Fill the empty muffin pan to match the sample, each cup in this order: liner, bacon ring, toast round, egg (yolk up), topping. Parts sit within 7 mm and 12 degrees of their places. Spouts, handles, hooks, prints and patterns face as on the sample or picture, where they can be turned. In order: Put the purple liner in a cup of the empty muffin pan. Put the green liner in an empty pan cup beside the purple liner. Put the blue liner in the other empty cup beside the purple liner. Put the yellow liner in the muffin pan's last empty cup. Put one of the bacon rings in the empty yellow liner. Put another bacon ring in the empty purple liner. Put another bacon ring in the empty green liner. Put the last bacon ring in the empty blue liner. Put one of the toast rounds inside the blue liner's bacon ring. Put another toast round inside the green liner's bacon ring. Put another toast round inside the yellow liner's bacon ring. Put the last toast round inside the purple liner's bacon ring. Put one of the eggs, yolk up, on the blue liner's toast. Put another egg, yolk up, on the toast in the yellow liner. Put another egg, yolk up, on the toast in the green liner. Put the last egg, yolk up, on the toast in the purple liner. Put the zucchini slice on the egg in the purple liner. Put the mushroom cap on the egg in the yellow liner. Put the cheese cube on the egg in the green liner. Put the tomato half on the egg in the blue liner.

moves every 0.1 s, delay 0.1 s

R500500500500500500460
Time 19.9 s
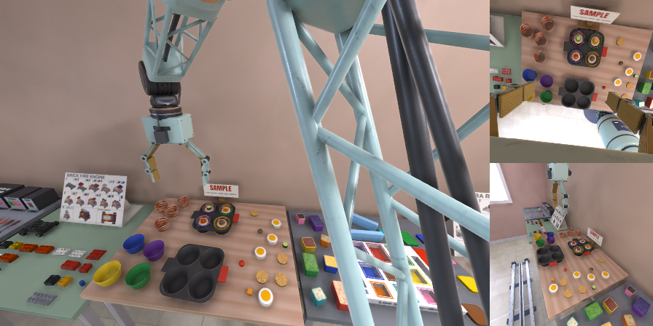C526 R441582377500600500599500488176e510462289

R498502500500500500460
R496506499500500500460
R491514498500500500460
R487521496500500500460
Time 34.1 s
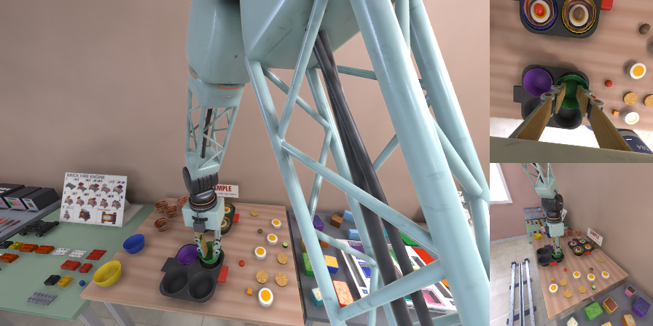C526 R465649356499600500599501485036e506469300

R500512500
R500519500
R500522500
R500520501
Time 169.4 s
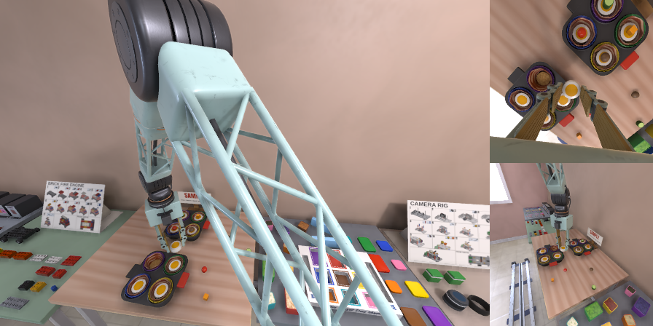C526 R422661375501600500588499548049e475491314

R464503482
R473510487
R481516492
R489517495
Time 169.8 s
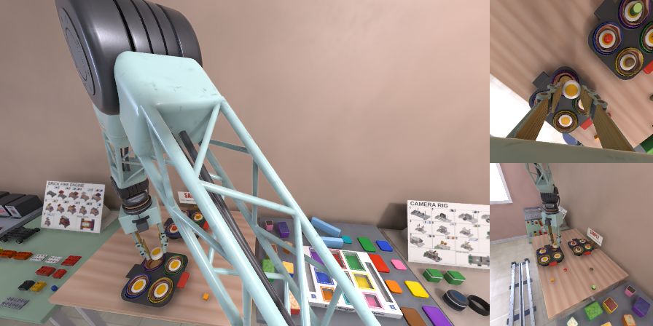C526 R404661366502600500588498548049e466495309

R495516497
R499512500
R501508501
R501504500
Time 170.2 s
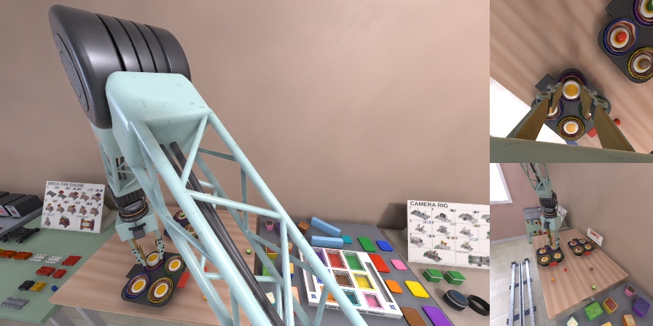C526 R400668364500600500588500548049e462499311

hold
hold
hold
R500500500500500500513
hold
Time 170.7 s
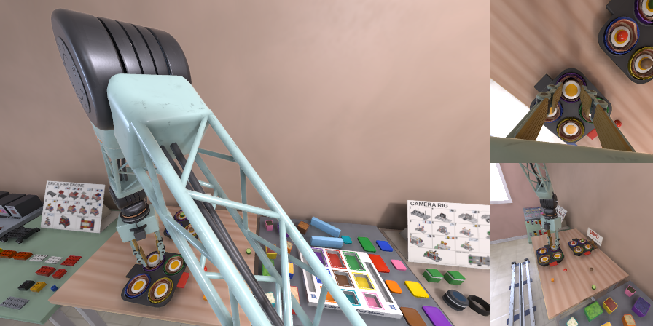C526 R400669364500600500588500548049e462499311

hold
hold
hold
hold
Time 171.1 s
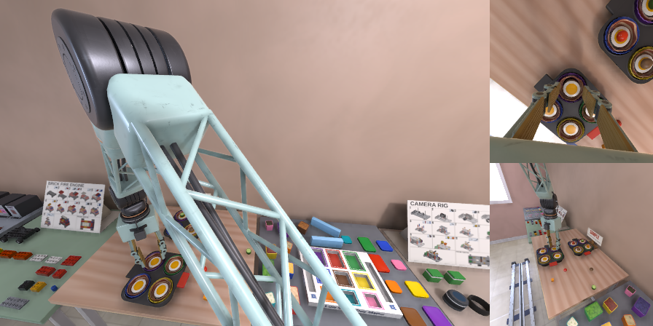C526 R400669364500600500588500548062e462499311

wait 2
R501497500500500500475
R503494501
R511492502
R519492503
R530493505
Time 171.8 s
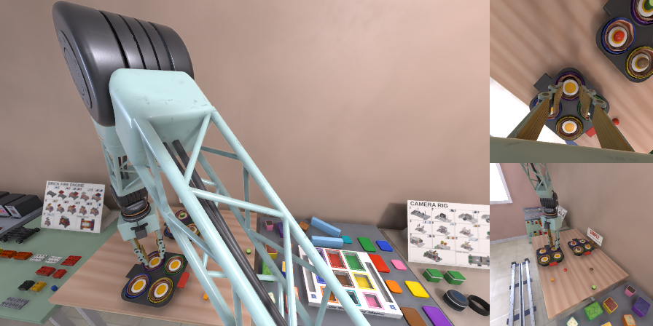C526 R402667365500600500588500548039e464497311

R538497506
R545500508
R549501509
R552503509
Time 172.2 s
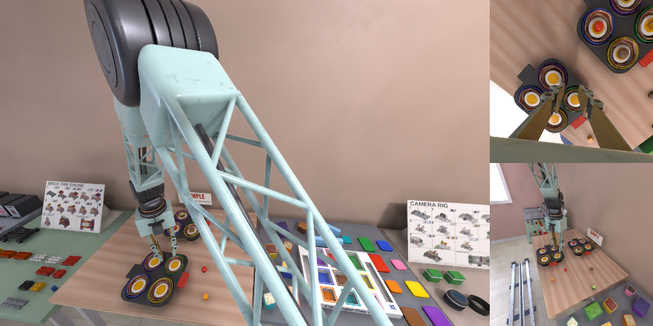C526 R418665367499600500588501548037e473492312

R552504509
R552505509
R552506509
R552505509
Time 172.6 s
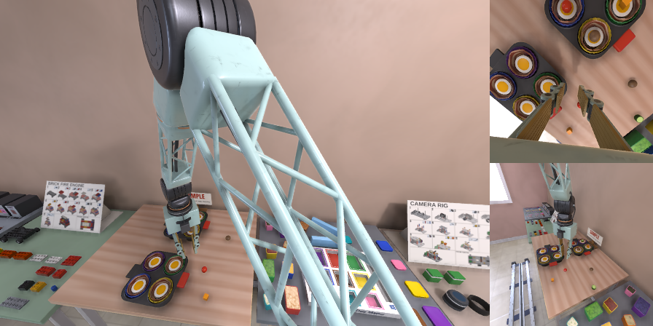C526 R441667371498600500588501548037e485487317

R551505509
R552506509
R552507509
R551507509
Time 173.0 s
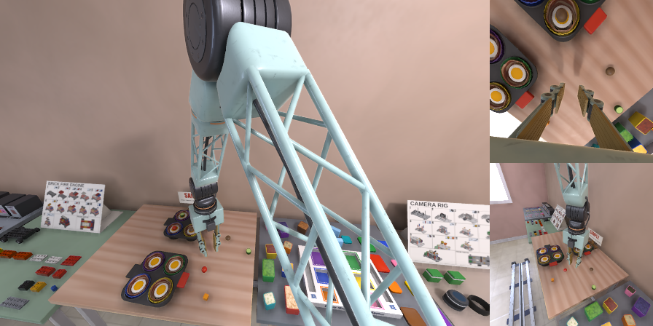C526 R463670375498600500588501548037e498485322

R551506509
R551506509
R550506509
R544506508
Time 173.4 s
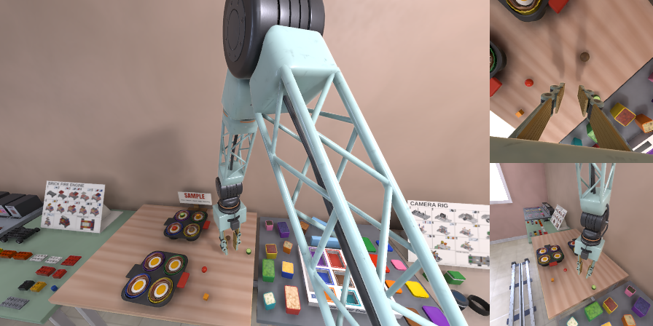C526 R486672379498600500588502548037e510484328

R535504507
R525503504
R517502502
R509501502
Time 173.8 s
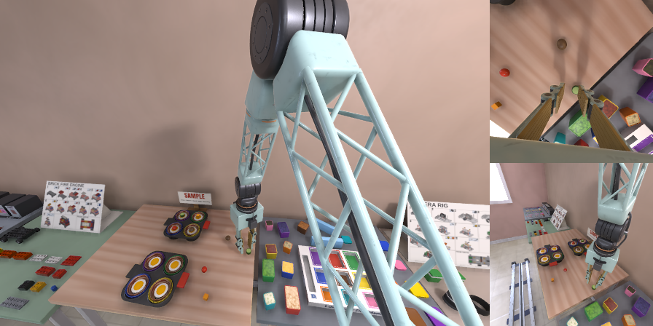C526 R502674382498600500588502548037e520484332

hold
R500500501
R500500500
hold
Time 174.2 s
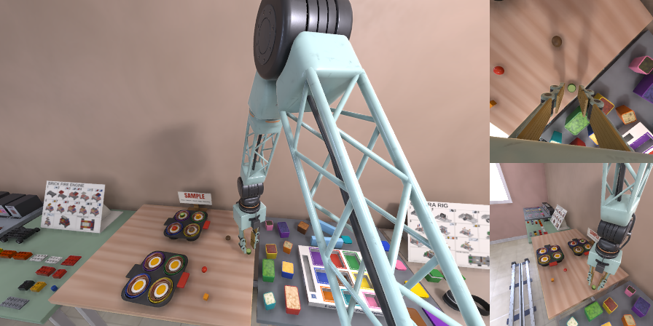C526 R504675382500600500588500548037e521484332

hold
R500504500
R500509500
R500511500
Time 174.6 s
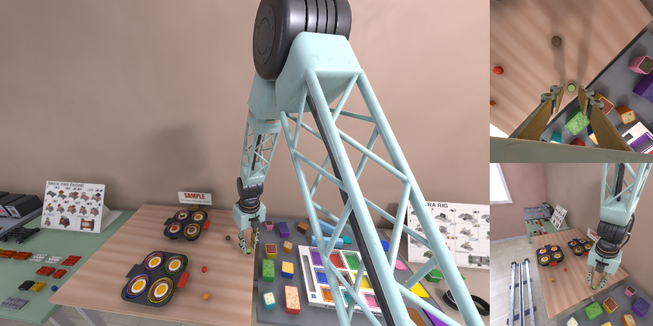C526 R504675382500600500588500548037e520485333

R500510500
R500506500
hold
hold
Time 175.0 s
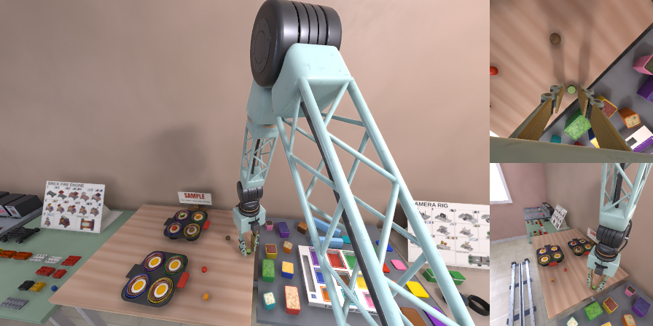C526 R504679382500600500588500548037e519487336

R500500500
hold
hold
R500500500500500500487
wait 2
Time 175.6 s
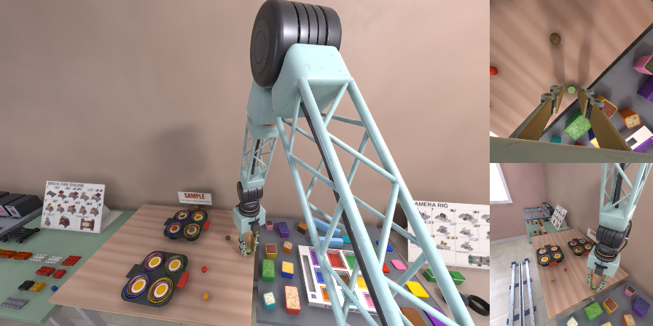C526 R504679382500600500588500548037e519487336

hold
hold
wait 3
R499497500
R496494499
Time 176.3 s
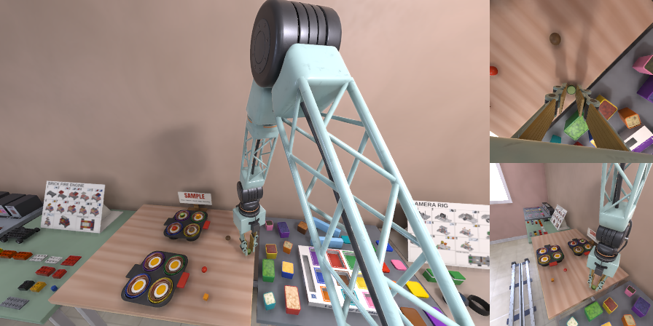C526 R504679382500600500588500548025e519487336

R489491498
R480490497
R470489495
R463489493
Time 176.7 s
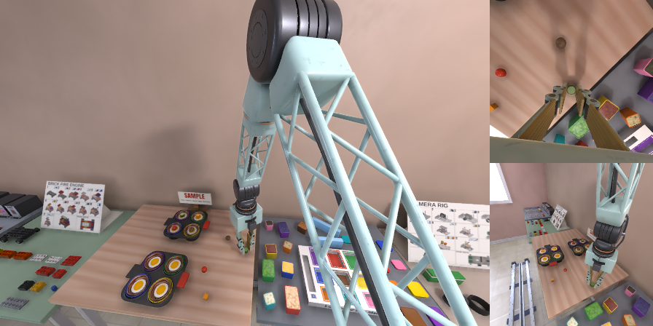C526 R499676381500600500588500548025e517485332

R457490492
R452491493
R450493492
R449493492
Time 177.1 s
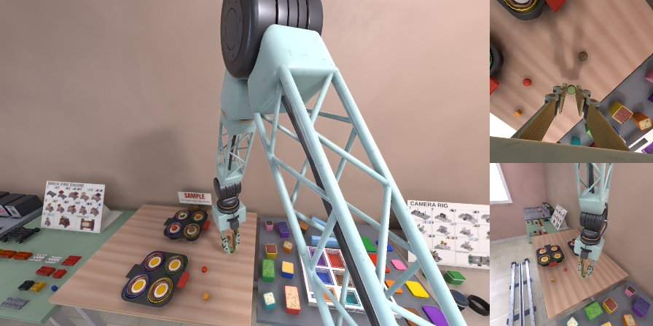C526 R484672379501600500588499548025e506484326

R450492491
R450492491
R450493491
R449493492
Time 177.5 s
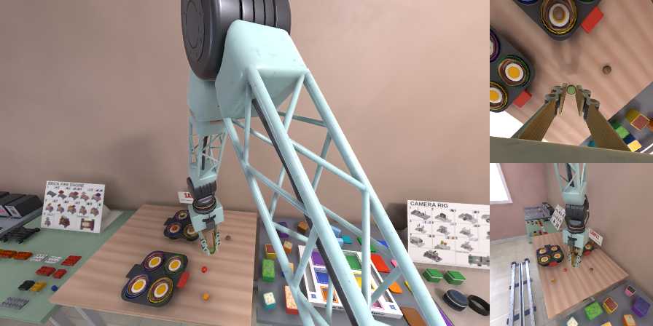C526 R462668375502600500588498548025e494485320

R449493492
R450493491
R450493491
R450493492
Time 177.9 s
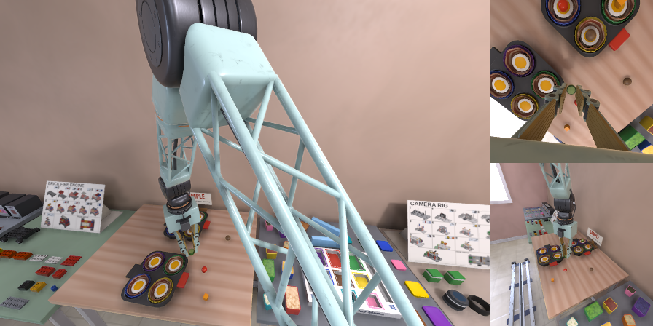C526 R437665370502600500588498548025e483487315

R450493492
R451494492
R455498493
R461503494
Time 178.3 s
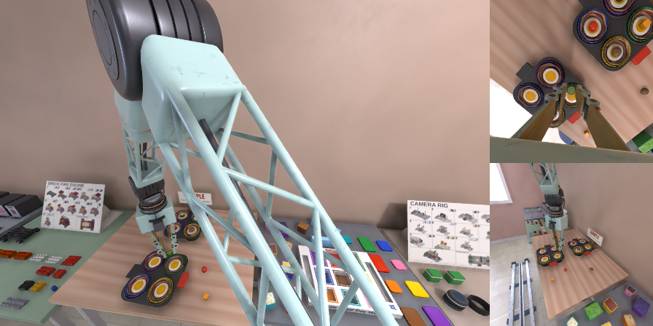C526 R415661367502600500588498548025e472491310

R471510495
R480515497
R488516499
R494515499
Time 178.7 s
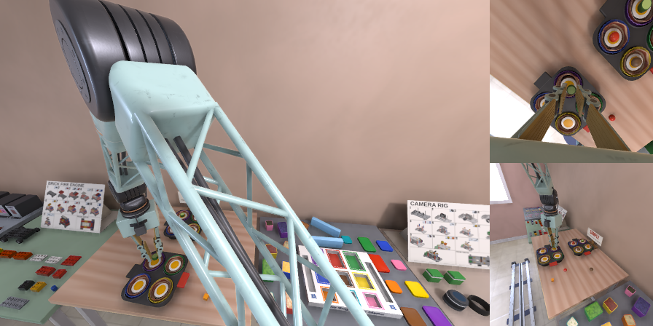C526 R401665365502600500588499548025e464497310

R498510500
R501506500
R501503500
hold
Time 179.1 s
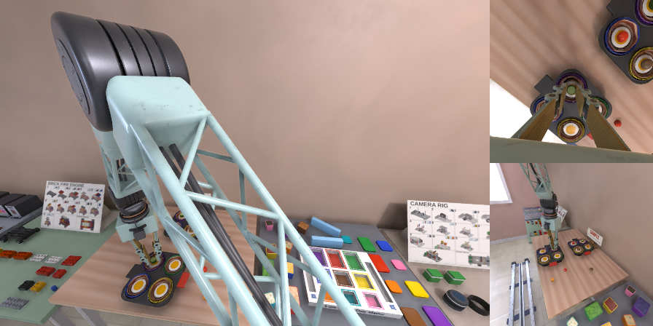C526 R400669364501600500588499548025e462500311

R500501500
hold
hold
R500501500500500500504
hold
